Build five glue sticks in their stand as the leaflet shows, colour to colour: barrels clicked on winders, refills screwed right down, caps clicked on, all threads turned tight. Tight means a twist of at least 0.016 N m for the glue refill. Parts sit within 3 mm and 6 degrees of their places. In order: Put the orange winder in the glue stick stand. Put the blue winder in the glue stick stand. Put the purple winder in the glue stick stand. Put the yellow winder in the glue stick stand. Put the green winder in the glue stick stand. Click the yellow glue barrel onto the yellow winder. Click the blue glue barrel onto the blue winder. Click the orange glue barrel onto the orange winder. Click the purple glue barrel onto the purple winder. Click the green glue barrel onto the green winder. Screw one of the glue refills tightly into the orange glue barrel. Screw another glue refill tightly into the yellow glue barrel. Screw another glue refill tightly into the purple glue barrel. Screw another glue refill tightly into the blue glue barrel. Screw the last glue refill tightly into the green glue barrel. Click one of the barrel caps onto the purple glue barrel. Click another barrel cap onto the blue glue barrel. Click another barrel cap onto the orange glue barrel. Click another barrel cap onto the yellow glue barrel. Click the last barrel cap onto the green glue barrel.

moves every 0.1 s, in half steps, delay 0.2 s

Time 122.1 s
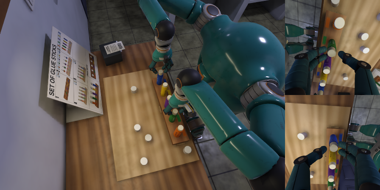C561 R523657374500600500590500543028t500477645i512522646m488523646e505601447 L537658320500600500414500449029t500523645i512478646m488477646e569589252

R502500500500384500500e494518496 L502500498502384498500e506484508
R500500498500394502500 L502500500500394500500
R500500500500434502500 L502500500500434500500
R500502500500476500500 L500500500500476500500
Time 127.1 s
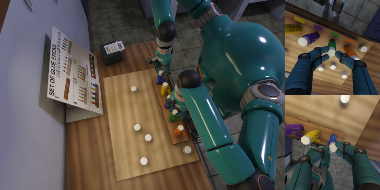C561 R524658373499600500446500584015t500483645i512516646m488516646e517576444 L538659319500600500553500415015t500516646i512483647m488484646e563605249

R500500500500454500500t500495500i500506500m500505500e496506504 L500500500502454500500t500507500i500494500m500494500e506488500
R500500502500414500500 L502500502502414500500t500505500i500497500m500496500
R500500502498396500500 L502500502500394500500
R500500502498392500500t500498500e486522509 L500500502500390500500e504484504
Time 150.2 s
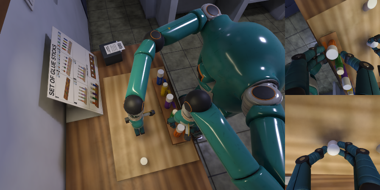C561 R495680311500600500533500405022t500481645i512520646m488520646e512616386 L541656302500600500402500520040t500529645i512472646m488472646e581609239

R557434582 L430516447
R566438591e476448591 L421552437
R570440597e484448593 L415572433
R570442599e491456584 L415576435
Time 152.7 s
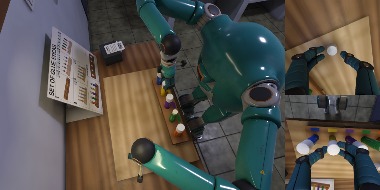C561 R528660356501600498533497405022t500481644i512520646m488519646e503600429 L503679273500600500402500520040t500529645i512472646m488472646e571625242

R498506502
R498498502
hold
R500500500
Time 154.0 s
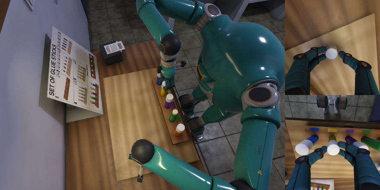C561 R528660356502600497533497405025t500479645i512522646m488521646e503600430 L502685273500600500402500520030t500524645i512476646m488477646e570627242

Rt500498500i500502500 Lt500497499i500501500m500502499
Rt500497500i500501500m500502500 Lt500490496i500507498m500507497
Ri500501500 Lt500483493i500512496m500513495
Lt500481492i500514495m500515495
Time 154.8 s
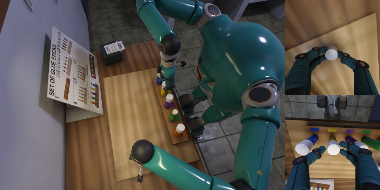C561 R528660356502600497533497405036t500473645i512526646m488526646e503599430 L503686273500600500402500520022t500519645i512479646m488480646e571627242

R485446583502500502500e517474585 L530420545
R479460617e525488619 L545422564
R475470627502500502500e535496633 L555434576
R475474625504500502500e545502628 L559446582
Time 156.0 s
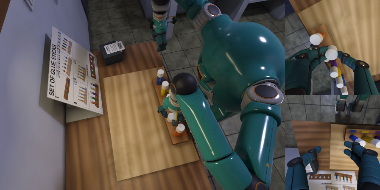C561 R519641404500600499533499405059t500461645i512537646m488538646e524596479 L533652314499600500402500520022t500519645i512479646m488480646e563612248

L506510510
hold
hold
hold
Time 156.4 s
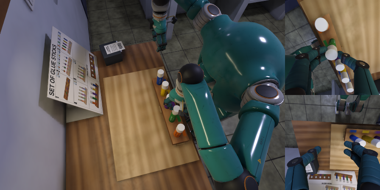C561 R519641404500600500532500405059t500461645i512537646m488538646e523596479 L538653320500600500402500520022t500519645i512479646m488480646e559612250

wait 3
L498502502498500498500
L496504502496500496500
L496512502
L500522500
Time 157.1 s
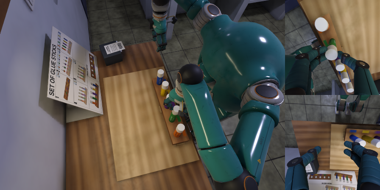C561 R519641404500600500532500405059t500461645i512537646m488538646e523596478 L538654320501600500402501520022t500519645i512479646m488480646e558612251

L502526500
L500526500
L500528500
L500530500
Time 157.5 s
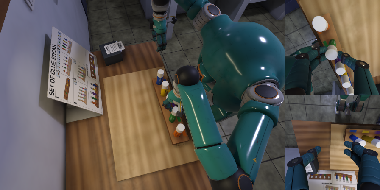C561 R519641404500600500532500405059t500461645i512537646m488538646e523596478 L537658321502600498402502520022t500519645i512479646m488480646e557614251

L500520500
L500514498
R498502500 L500506498
L500500498
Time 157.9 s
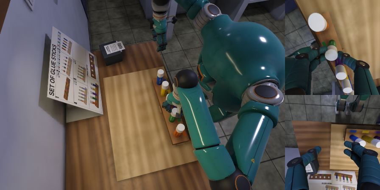C561 R520641404500600500532500405059t500461645i512537646m488538646e523596479 L537661321501600498402502520021t500519644i512480646m488481646e557616251

L500500500
L500500500
hold
hold
L500500500500502500500t500491497i500507498m500507498
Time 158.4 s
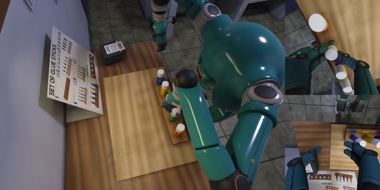C561 R519641404500600500532500405059t500461645i512537646m488538646e523596479 L537661321502600498402502520022t500519645i512480646m488480646e557616251

L500498500500506500500t500500499i500501500m500501500
Lt500501500i500499500m500499500
Lt500502500i500497500m500497500
Lt500503500i500496500m500496500
L500496500t500509500i500492500m500492500
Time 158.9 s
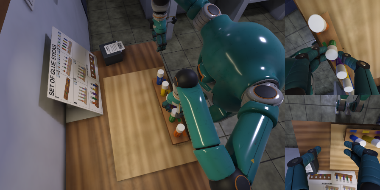C561 R519641404500600500532500405059t500461645i512537646m488538646e523596479 L537660321502600498403502523025t500521645i512479646m488480646e557616251

L502468496500496500500t500517500i500484500m500484500
L504440488500494500500i500487500m500486500
L510426456
L521424421502500502500
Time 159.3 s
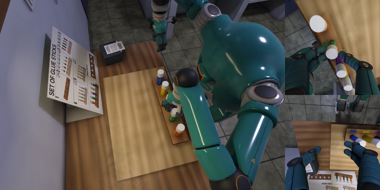C561 R519641404500600500532500405059t500461645i512537646m488538646e523596479 L537658320502600498402502522041t500529645i512471646m488472646e557614251

L526440401e616468445
L528462395502500502500
L523478415
L516490441500500500500
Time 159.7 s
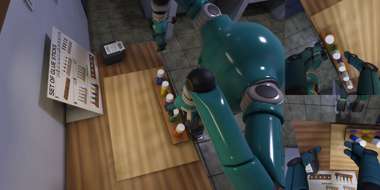C561 R519641404500600500532500405059t500461645i512537646m488538646e523596479 L542642302501600500402501520059t500539645i512462646m488462646e581606240

L507498470
hold
hold
hold
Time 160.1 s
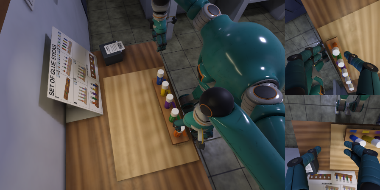C561 R519641404500600500532499405059t500461645i512537646m488538646e523596479 L544640291500600501402500520059t500539645i512462646m488462646e591605238

hold
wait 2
L500502500
hold
hold
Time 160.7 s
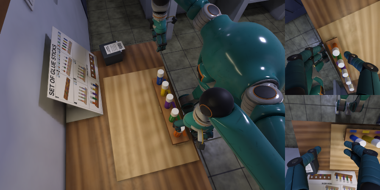C561 R519641404500600500532500405059t500461645i512537646m488538646e523596479 L544640291500600500402500520059t500539645i512462646m488462646e591605238

hold
hold
hold
hold
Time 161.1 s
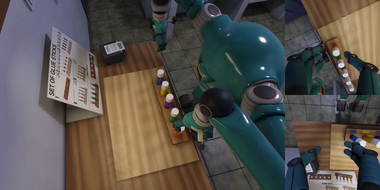C561 R519641404500600500532500405059t500461645i512537646m488538646e523596479 L544640291500600500402500520059t500539645i512462646m488462646e591605238

hold
hold
hold
hold
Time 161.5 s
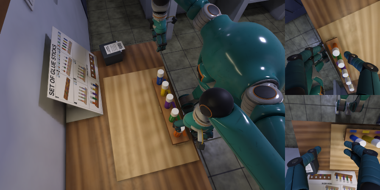C561 R519641404500600500532500405059t500461645i512537646m488538646e523596479 L544640291500600500402500520059t500539645i512462646m488462646e591605238

done
